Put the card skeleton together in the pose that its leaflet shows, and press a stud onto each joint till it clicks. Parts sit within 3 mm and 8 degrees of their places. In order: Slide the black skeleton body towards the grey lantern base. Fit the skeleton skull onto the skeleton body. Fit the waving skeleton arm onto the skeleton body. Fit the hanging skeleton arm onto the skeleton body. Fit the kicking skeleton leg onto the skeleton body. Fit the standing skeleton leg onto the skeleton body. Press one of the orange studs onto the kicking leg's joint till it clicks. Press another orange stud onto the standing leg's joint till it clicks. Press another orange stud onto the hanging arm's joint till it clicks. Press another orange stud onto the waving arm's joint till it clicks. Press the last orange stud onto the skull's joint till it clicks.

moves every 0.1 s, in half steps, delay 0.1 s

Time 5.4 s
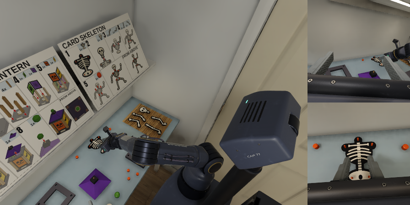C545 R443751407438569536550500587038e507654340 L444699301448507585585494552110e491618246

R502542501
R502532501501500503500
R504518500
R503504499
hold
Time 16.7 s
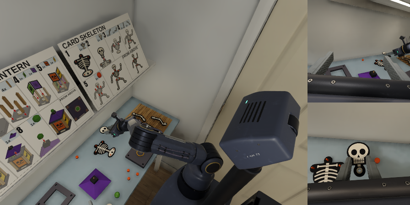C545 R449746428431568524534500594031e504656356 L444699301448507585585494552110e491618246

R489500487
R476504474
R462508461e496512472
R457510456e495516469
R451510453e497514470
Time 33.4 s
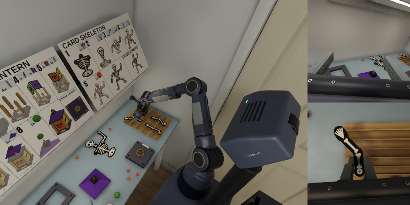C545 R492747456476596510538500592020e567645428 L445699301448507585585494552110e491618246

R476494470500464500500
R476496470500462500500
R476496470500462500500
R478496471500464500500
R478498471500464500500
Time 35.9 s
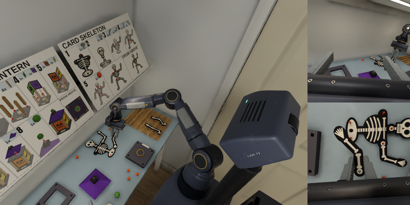C545 R461746416495596474402500521020e540670429 L445699301448507585585494552110e491618246

R478504471502464501500
R480504472502464501500
R481504473500464500500
R480504472500464500500
R482506475500468500500
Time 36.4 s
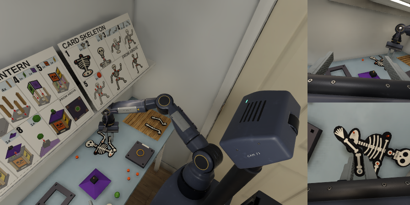C545 R455748408504597474401500486020e530675423 L445699301448507585585494552110e491618246

R486504480500472500500
R490502485500478500500
R493500489502484501500
hold
R501500498500498500500
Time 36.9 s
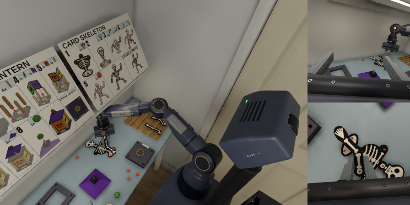C545 R452749405508597476405500469020e524677419 L445699301448507585585494552110e491618246

hold
hold
R489500487
R475504471
R464508458
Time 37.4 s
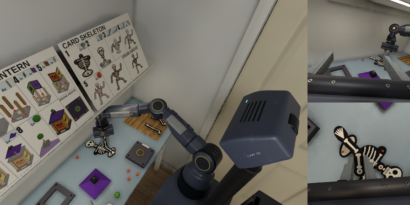C545 R449750402508597475405500469020e521679416 L445699301448507585585494552110e491618246

R460510453
R459512452
R463516457
R475522471
R488526486
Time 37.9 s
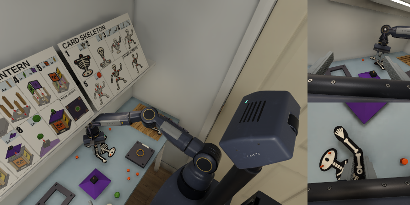C545 R439754390509597475405501469020e512684405 L444699301448507585585494552110e491618246

R498520496
R501516498
R502514501
R503512502
hold
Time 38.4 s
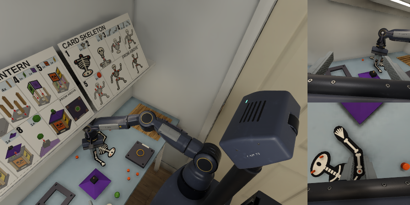C545 R438759390508597476405500469020e511687404 L444699301448507585585494552110e491618246

R503502499500498500500
hold
hold
hold
R503500499500500500516
hold
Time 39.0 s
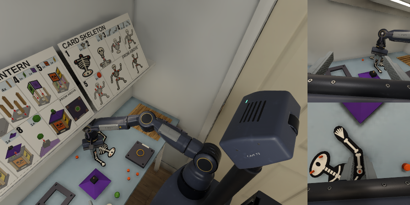C545 R438759390509597476405500468020e511688404 L445699301448507585585494552110e491618246

hold
hold
hold
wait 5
R503496502
hold
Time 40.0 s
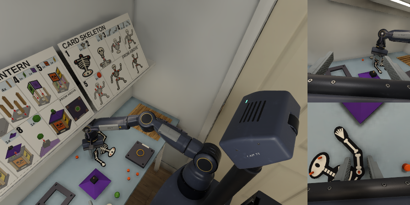C545 R439759390509597476405501468036e511688404 L444699301448507585585494552110e491618246

hold
hold
R513484501497506501500
R526468504497512501500e528466535
R545464510496522500500e547452554
R562470513494530499500e565454567
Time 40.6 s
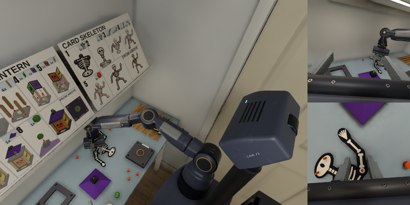C545 R442755391507596474403500474036e517681411 L444699301448507585585494552110e491618246

R571476517494536499500e577462571
R574478516491538499500e584464566
R575480514491538499500
R574482516491538499500
R572482515492538502500
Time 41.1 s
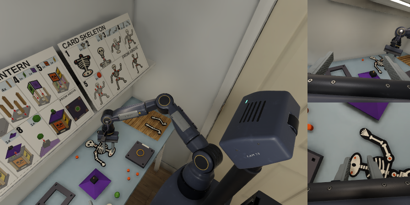C545 R461749395497594467400500508036e539670428 L445699301448507585585494552110e491618246

R571482517492538502500
R571482517492538502500
R569482517492538502500
R563484519495536501500
R556486519495536501500
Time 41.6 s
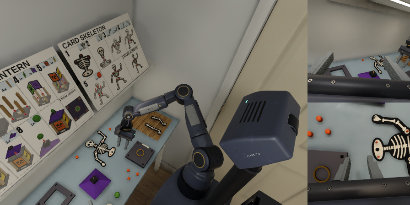C545 R479745400483592464409500542036e562660434 L445699301448507585585494552110e491618246

R548488521496538502500
R540490523496538502500
R531494526496538502500
R525496529497538501500
R522496529500538500500
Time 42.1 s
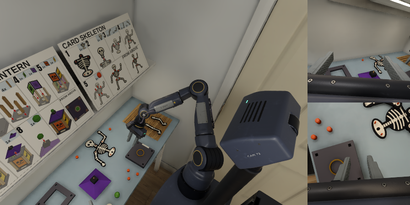C545 R490743406469590470430500572036e577651432 L445699301448507585585494552110e491618246

R518496529500538500500
R518496529499538502500
R518498529499538502500
R518498532500538500500
R518496529500538500500
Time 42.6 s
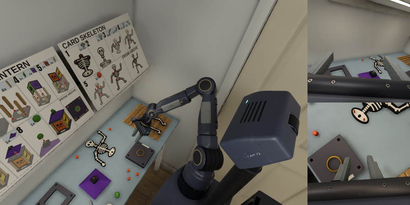C545 R495742415460590482460500592036e582643428 L445699301448507585585494552110e491618246

R519496530502538501500
R519498530502538501500e492460470
R519496530501538503500e489462468
R519496530499538502500
R521496531500540500500
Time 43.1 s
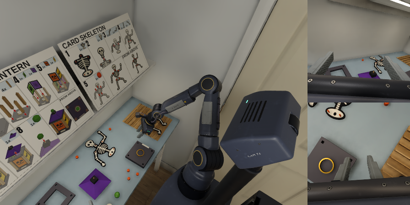C545 R499742423455589498495500600036e581633420 L445699301448507585585494552110e491618246

R519498530500538500500
R519496530502536501500
R523496532502538501500
R524496530500538500500
R522498529500540500500
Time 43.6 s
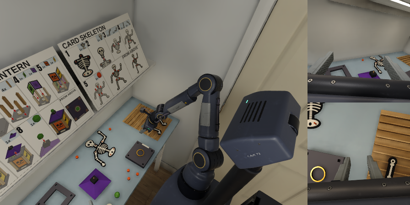C545 R504741432456589514530500595036e574625411 L445699301448507585585494552110e491618246

R521498531502540501500
R521496531502538501500
R526498531500538500500
R527498532502538501500
R531494534503538502500
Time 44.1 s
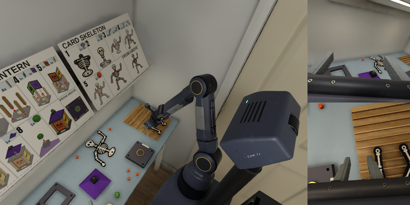C545 R510741440463589528562501578036e561620400 L445699301448507585585494552110e491618246

R541492541507538504500
R555490552512536507500
R568488559517530510500
R583490568521528515500
R586498567524522514500
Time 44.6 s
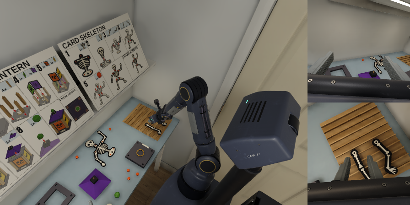C545 R524739453469582548584500555036e549621393 L445699301448507585585494552110e491618246

R574520556522516511500
R552540538517510507500
R530548520510506503500
R511542504
R501524498
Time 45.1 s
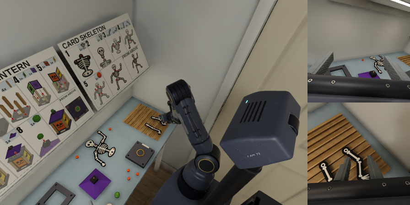C545 R537747465469572562589500545036e537634402 L445699301448507585585494552110e491618246

R501508498
hold
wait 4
R499500497
hold
hold
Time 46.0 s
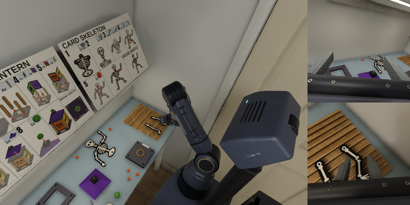C545 R537749464469572562589500545036e536635403 L445699301448507585585494552110e491618246

hold
R503514499
R503530499502502501500
R503536499
R501528498
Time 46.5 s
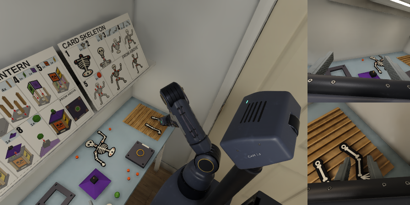C545 R537753464469571563590500544036e532641405 L445699301448507585585494552110e491618246

R501514498499500502500
hold
hold
hold
R502500501500500500464
hold
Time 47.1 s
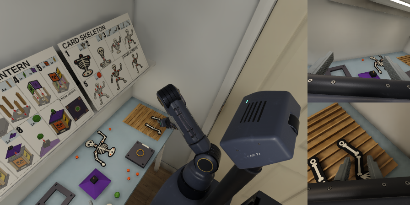C545 R537756464469572563590500544036e531643406 L445699301448507585585494552110e491618246

hold
R501498498
hold
hold
hold
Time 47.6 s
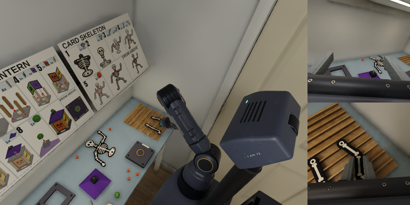C545 R537756464469572562590500544018e531643406 L445699301448507585585494552110e491618246

hold
R496480495500496500500
R485462486500492500500
R465460470500482500500
R443464455500472500500
R434474447500466500500
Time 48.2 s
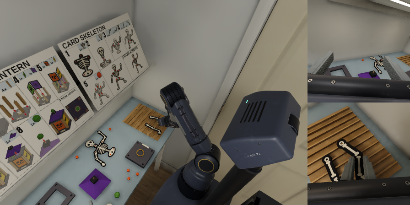C545 R530749458462572558583500555018e534634400 L445699301448507585585494552110e491618246

R430482442500462500500
R431488440500462500500
R431492443499464502500
R431496440499464502500
R432500441500464500500
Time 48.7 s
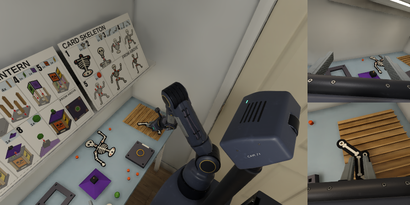C545 R511746442444572542560500580018e535630393 L445699301448507585585494552110e491618246

R434502442500462500500
R434504442499462502500
R434506442499464502500
R437508442500466500500e477510484
R443510447500468500500e475514487
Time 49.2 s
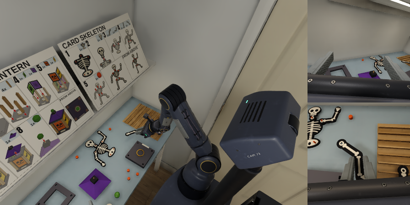C545 R493747427434572521530500595018e531631390 L445699301448507585585494552110e491618246

R450512454499472502500
R464510467499480502500
R475508476500484500500
R489502487
hold
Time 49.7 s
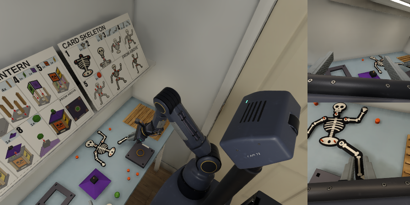C545 R484750418431572509512500599018e527634389 L445699301448507585585494552110e491618246

hold
R502500501
R500500500
R489500491
R478502482500498500500
R470508475
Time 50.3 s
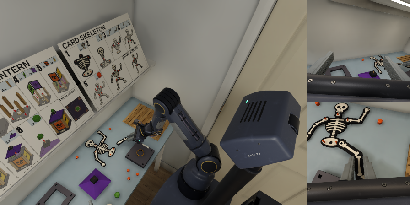C545 R481750416431572508512500599018e526634387 L445699301448507585585494552110e491618246

R469514474500498500500
R478520482
R489522491
R499520497
R503516499
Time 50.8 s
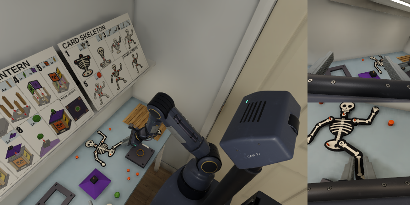C545 R476755413431572508511500599018e520639385 L444699301448507585585494552110e491618246

R502514501
R500512500
hold
R503502499
hold
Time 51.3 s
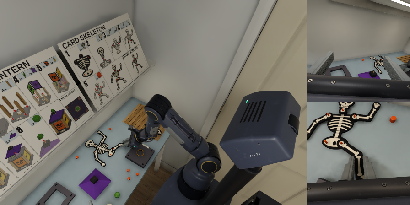C545 R476758412431572508511500599018e518641385 L445699301448507585585494552110e491618246

hold
hold
hold
R503500502
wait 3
R503498499500500500516
hold
hold
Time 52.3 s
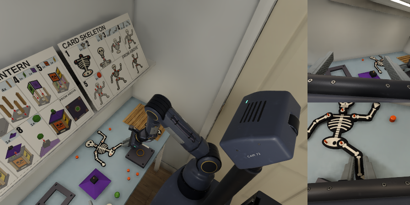C545 R476758413431572507511501599018e519641386 L445699301448507585585494552110e491618246

hold
hold
hold
hold
hold
R507482504
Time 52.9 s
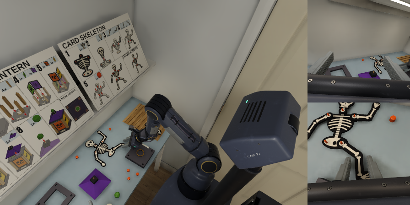C545 R476758413431572507511500599034e519641386 L445699301448507585585494552110e491618246

R512462512500504500500
R531452530499510497503
R551454547500516496500e549456508
R567462563500522496500e547462514
R573474569499524495500e545474522
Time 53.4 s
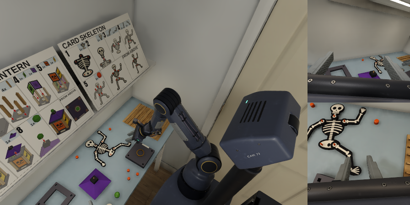C545 R486748422434573515522500598037e529631388 L445699301448507585585494552110e491618246

R577486574497524493500e541484529
R580496573497526493500e534492532
R578502572499526495500
R577506571499524495500
R567508560499522495500
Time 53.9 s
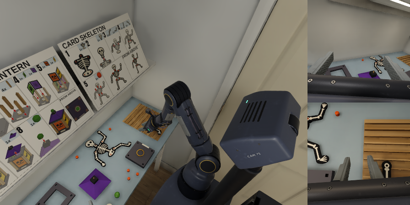C545 R506747442443577528544500590037e539629397 L445699301448507585585494552110e491618246

R558510551498518496500
R542510539499514497500
R530508527499510497500
R516504512
R507500504
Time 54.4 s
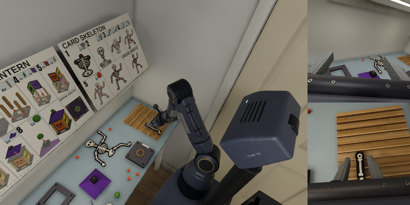C545 R516749451449579533554500584037e541631402 L445699301448507585585494552110e491618246

hold
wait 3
R499498497
hold
hold
hold
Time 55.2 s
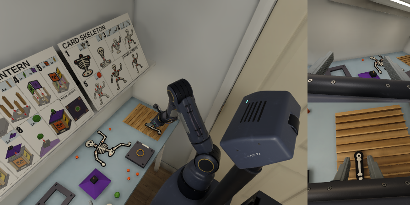C545 R516749451449579533554500584037e541631402 L445699301448507585585494552110e491618246

R501516498500502500500
R501532498
R501534498
R503526499
R503516499
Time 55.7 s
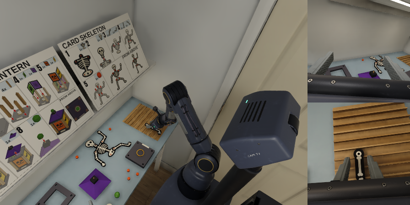C545 R516756451449579533555500584037e536637404 L445699301448507585585494552110e491618246

hold
hold
hold
R503498499500500500463
hold
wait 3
